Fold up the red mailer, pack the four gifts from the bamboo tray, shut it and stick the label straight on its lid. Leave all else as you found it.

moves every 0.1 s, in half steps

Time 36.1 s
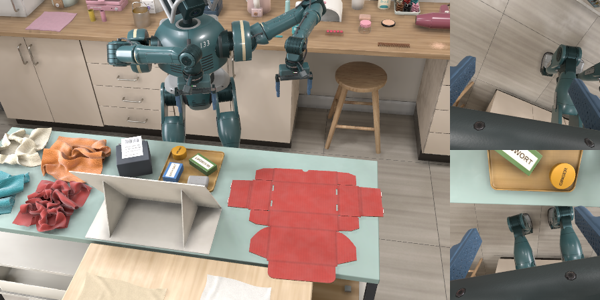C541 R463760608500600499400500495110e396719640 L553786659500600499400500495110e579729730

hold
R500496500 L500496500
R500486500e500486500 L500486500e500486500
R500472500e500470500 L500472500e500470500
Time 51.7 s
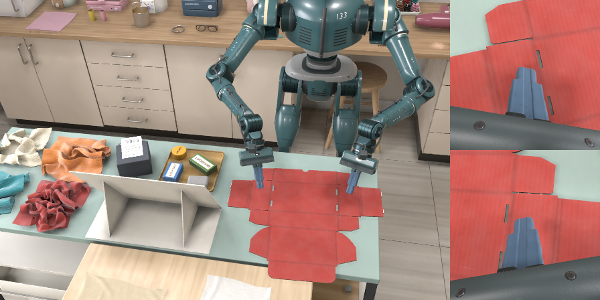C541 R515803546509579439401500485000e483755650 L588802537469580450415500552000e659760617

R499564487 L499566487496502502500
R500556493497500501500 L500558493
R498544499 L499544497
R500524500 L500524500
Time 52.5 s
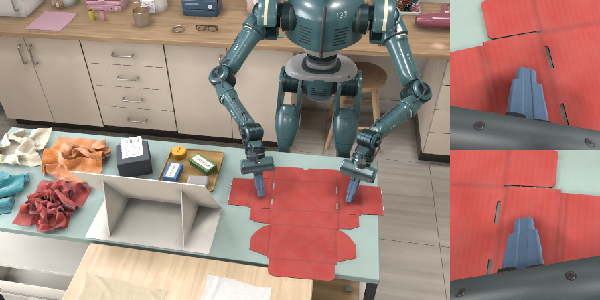C541 R515811549509579439401499485000e485759651 L588811538469580449415501553000e658764620

R522522576521500502500 L521524566515500491500
R525522586519500500500 L524524576514500493500e547508519
R524522590514500500500 L524524580e550506523
R523520592 L524522583
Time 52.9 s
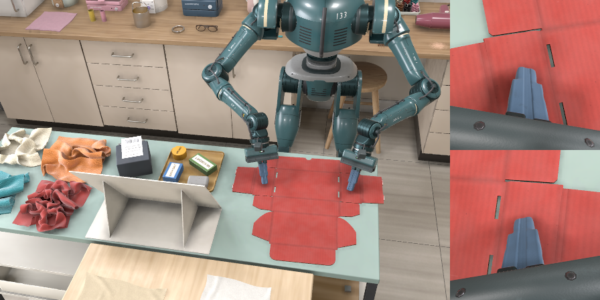C541 R520812565508583444401499486000e478760658 L592811552471583452415501553000e667765623

R525520593 L524522583
R526520591 L525522581
R526520591 L524522580
R526520589 L523522578
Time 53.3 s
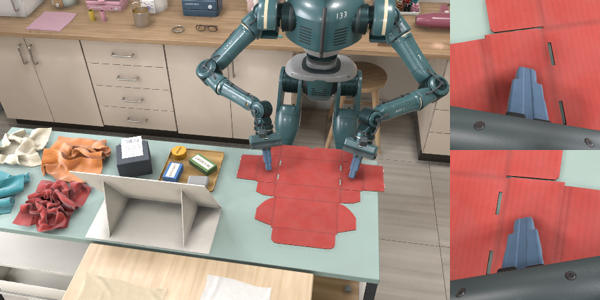C541 R524812582508583445401499486000e471762668 L596811567471583452415501553000e677767630

R523520582 L523522575
R519520570 L520522561
R514520552e489498517 L514522548
R508518532e494498506
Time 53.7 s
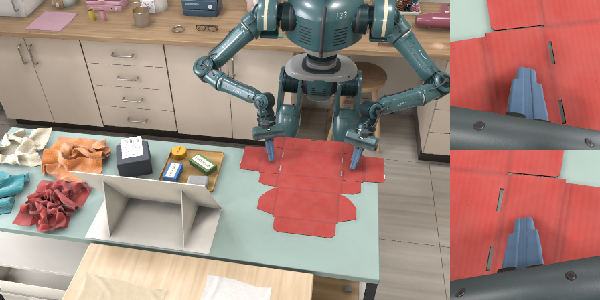C541 R527812592508583444401499486000e468762674 L599811577471583452415501553000e683767635

R505520518 L505522518
hold
hold
R504518512
R505518515 L504520512
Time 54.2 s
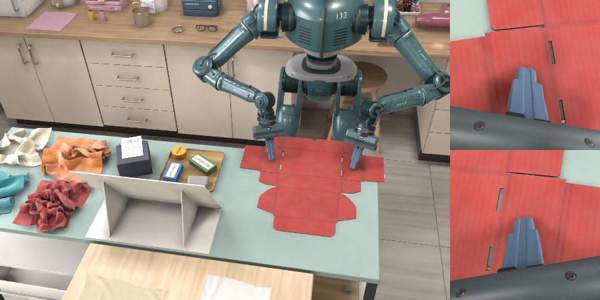C541 R527812593508583445401500486000e468762674 L599811577471583453415500553000e683768635

R503518517 L505520515
R503514514 L504516512
R502490511 L504492512
R506462509504498501540 L506464506509498501500e508478488
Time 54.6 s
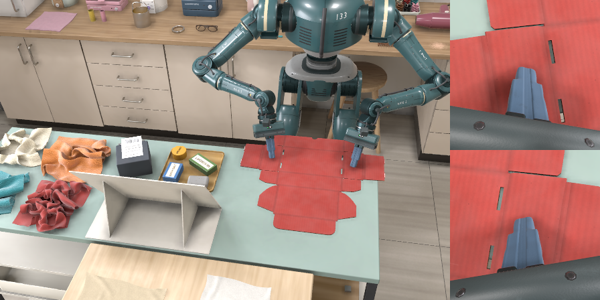C541 R528811595508584447401500485000e467762675 L600810579472585455415500553000e684767635

R533436498494494498540 L517444489522496517500
R564434490486490496540 L529444478538494532500
R585444487482488495540 L536450471548494544500
R593454487480486494540 L535448468549494546500
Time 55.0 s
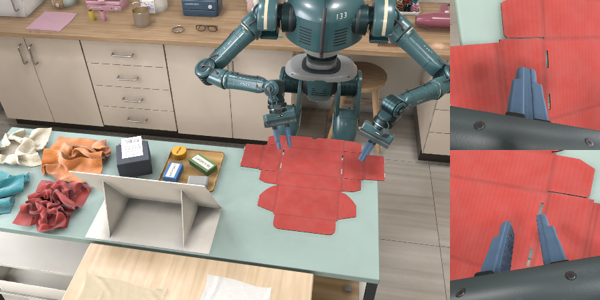C541 R542797593514578439402501478033e470762670 L606799575452584476418466545000e690760635

R598472490478486493540e539524466 L535448468549494546500
R598492493476484494540e544530474 L530452465545494549500
R598512493476484494540 L519466450536492555500
R596530496478486493540 L504482436521492559500
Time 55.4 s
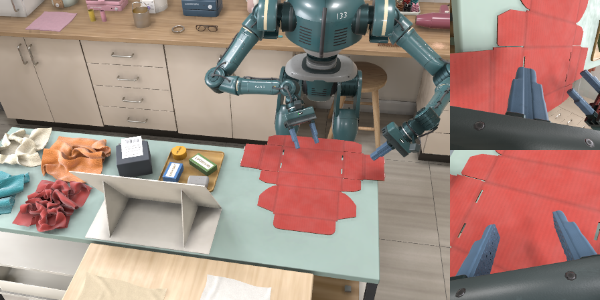C541 R562797592525566429406501467069e480768664 L611790565424564495437427526000e690759635

R589544499480486494540 L484508422500490558500
R579546499482488495533 L469528413482488553500
R548532500488492497500 L462540413474486547500
R518514502 L462540415474486543500
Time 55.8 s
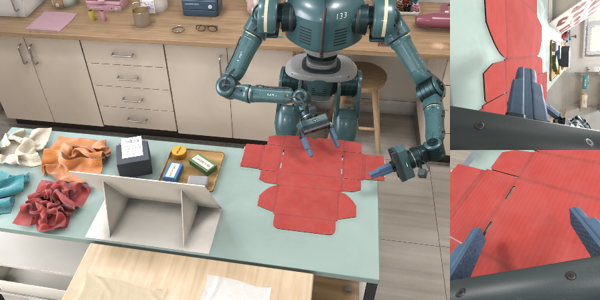C541 R576804592532558425408500460100e489777664 L607794549407534484463413531000e675770631

L474528445482490527500
L485512478492494512500
L498502496
hold
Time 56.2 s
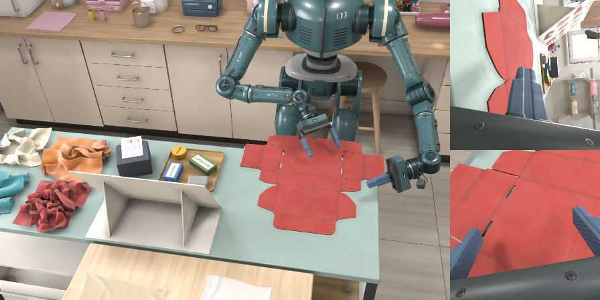C541 R576804592532557425408500460106e489778665 L604797542405520478473411537000e665773628

hold
hold
R498500499
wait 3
R498516499e499500502 L496500502502502501500
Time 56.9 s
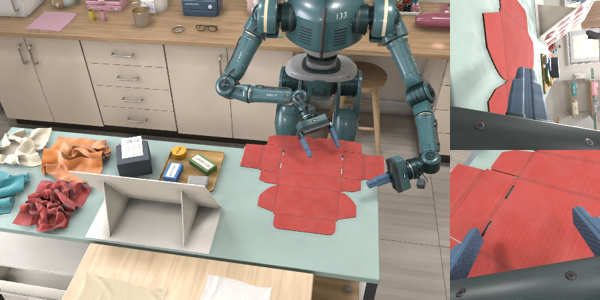C541 R576805592533557425408500460106e489778665 L604797542405521478472411537000e665773628

R498532499e500506507 L492502504503504499500
R499540502e502510511 L492502504503502499500
R501536503497500501500
R502520501483500503500
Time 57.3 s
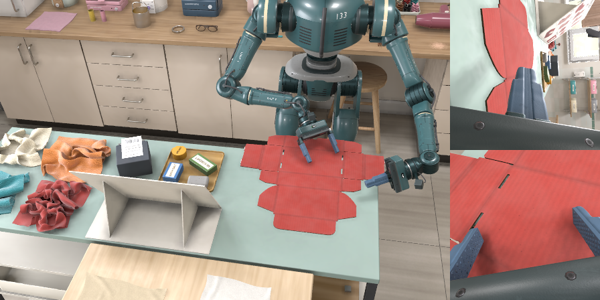C541 R575811592532557424408499460106e490779667 L602798543404521479473411536000e665773628

R499506502470500506500
R498504503465500510500
R496504502463502512500
R496506502463502512500e515526536
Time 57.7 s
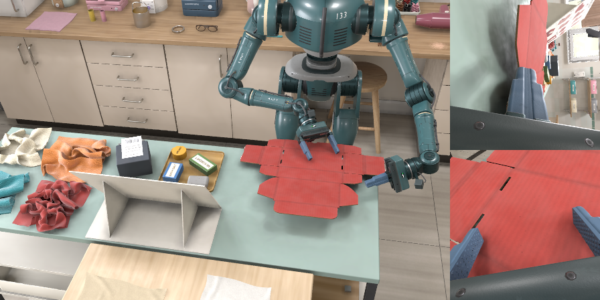C541 R576810593531537413409487462106e491785675 L602798543404521479473411536000e665773628

R496506502463502512500 L496500499502502501500
R497508501476502511500 L475500505509508501500
L450502510516514501500
L436502513521516502500
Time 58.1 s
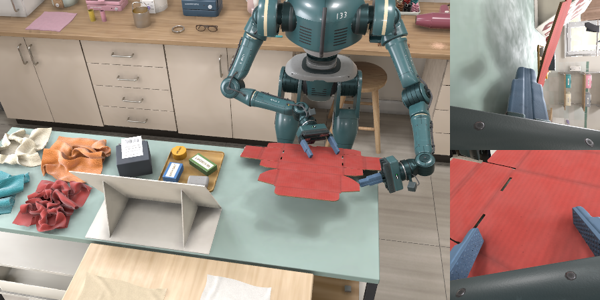C541 R576809594531522407409477465106e493788680 L596798545403521487476408530000e661771625

L434502514523518501500
L436500513522516500500
R493512496505502503500 L440500511520514499500
R493516493519502500500 L463508505513506499500
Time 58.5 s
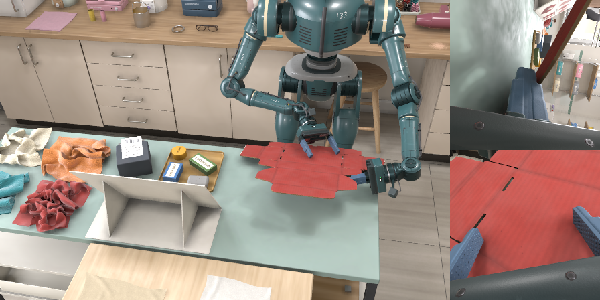C541 R576810594531524408409478464106e493788680 L583798547402521501479404519000e649766619

R491520492534502499500 L484514499504500498500
R493524493544502495500e487474458 L497518493499494497500
R493526496545502494500e486470455 L498516492499494497500
R495528497546500492500 L499514490499494497500
